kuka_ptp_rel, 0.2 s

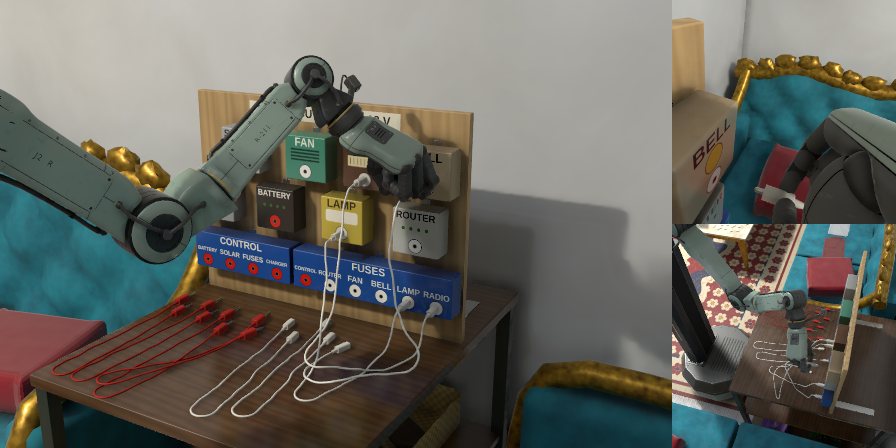R joints 22 42 87 -30 -94 67, 727 -355 309, 38 -5 -93, -5 -100 3, 0, tips 21 44 129, 24 68 132, 8 55 75, -13 52 67. Torso joints 645. Base. Camera -471 -949 694, 81 50 -31, 52 -85 -1

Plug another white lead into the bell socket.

PTP_REL {A1 0.03, A2 -0.03, A3 -0.78, A4 0.06, A5 0.70, A6 0.40}
SET_thumb({thumb_x 0.7, thumb_y 3.1, thumb_z -3.0})
SET_index({index_x 1.4, index_y -3.0, index_z -3.0})
